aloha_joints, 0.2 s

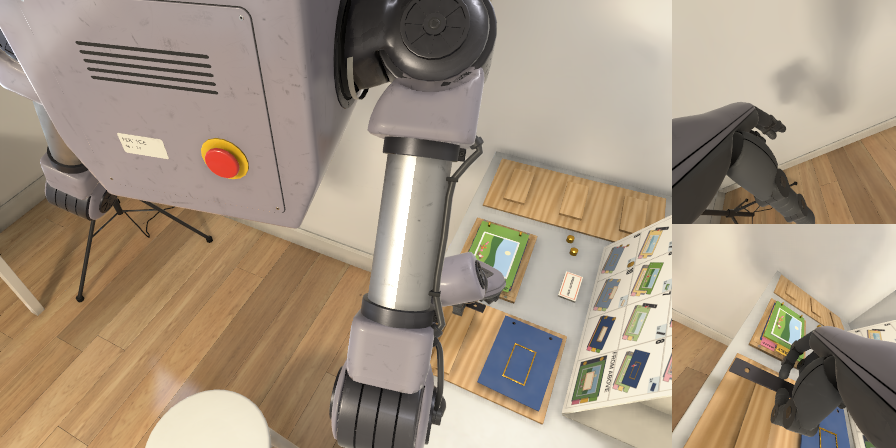R joints -48 1 112 -25 -32 40, 186 -310 802, 0 0 -100, 93 -37 0, 6, tips 16 30 109, 22 57 110, 5 45 63, -12 43 55, -28 40 51. L joints 0 21 100 19 -62 4, 486 386 893, 0 0 -100, -100 0 0, 96, tips 15 12 123, 26 -105 124, 5 -106 125, -16 -106 122, -40 -102 103. Torso joints 644. Base. Camera -405 -270 1619, 65 23 -73, 29 -96 -5
[-0.004, 0.368, 1.741, 0.332, -1.080, 0.070, 1.00, 0.015, 0.012, 0.123, 0.026, -0.105, 0.124, 0.005, -0.106, 0.125, -0.016, -0.106, 0.122, -0.040, -0.102, 0.103, -0.833, 0.021, 1.960, -0.431, -0.564, 0.703, 0.06, 0.016, 0.030, 0.109, 0.022, 0.057, 0.110, 0.005, 0.045, 0.063, -0.012, 0.043, 0.055, -0.028, 0.040, 0.051, 0.644, 0.000, 0.000, 0.000]

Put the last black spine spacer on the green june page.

[-0.003, 0.367, 1.741, 0.331, -1.080, 0.069, 1.00, 0.015, 0.012, 0.123, 0.026, -0.105, 0.124, 0.005, -0.106, 0.125, -0.016, -0.106, 0.122, -0.040, -0.102, 0.103, -0.752, 0.080, 1.967, -0.345, -0.649, 0.662, 0.00, 0.017, 0.036, 0.106, 0.022, 0.052, 0.107, 0.005, 0.045, 0.063, -0.012, 0.043, 0.055, -0.027, 0.040, 0.051, 0.644, 0.000, 0.000, 0.000]
